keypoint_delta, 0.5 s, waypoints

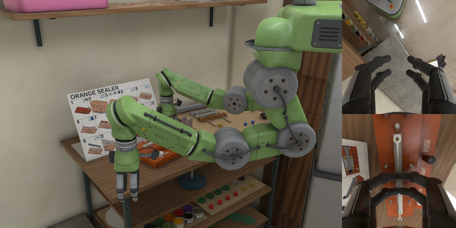R -24 636 1319, 0 100 0, 71 0 -71, 0, tips 18 -7 131, 18 7 131, -18 7 131, -18 -8 131. L -127 572 786, 0 100 0, 3 0 -100, 35, tips 18 25 147, 18 -25 147, -18 -25 147, -18 25 147. Base. Camera 716, 0 38 92, 100 1 0

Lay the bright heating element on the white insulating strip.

R501504500496500504502500498t500503498i500495497m500493495r500507496 L499500499502500497502500506t500501500i500500500m500500500r500500500 B500500500
